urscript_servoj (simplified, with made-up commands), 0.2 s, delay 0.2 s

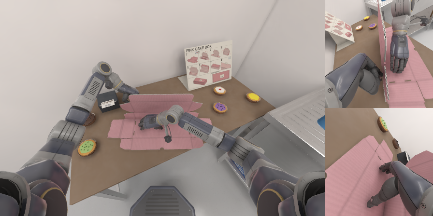R joints 23 45 -80 85 54 -53 -43, 467 64 14, 31 2 -95, -1 100 2, 96, tips 15 -12 123, 21 106 124, 4 106 125, -13 107 122, -28 104 102. L joints 27 62 -46 53 78 -99 -49, 541 158 122, -32 -3 -95, -29 95 7, 0, tips 21 -44 80, 18 -46 124, 6 -44 75, -10 -40 66, -22 -39 60. Torso joints 573. Base. Head 0 50. Camera 107 0 630, 64 0 -77, 0 -100 0
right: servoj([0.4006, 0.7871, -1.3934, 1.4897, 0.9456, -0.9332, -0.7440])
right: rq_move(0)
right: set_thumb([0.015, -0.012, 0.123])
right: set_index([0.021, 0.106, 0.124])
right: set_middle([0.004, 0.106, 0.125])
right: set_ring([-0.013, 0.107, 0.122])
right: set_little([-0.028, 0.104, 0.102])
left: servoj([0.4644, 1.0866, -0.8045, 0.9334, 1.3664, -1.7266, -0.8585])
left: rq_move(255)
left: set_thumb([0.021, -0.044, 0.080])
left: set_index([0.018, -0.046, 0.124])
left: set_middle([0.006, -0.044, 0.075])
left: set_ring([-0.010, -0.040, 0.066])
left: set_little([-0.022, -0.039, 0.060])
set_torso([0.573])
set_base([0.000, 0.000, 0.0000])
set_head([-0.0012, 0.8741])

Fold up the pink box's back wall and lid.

right: servoj([0.3890, 0.7807, -1.4007, 1.4550, 0.9319, -0.9244, -0.7456])
right: rq_move(21)
right: set_thumb([0.019, 0.000, 0.126])
right: set_index([0.022, 0.091, 0.128])
left: servoj([0.4001, 1.0444, -0.8608, 0.8005, 1.3618, -1.6689, -0.9176])
left: set_thumb([0.022, -0.045, 0.081])
left: set_index([0.017, -0.051, 0.125])
left: set_ring([-0.010, -0.040, 0.067])
set_torso([0.572])
set_base([0.000, 0.000, 0.0001])
set_head([0.0015, 0.8739])
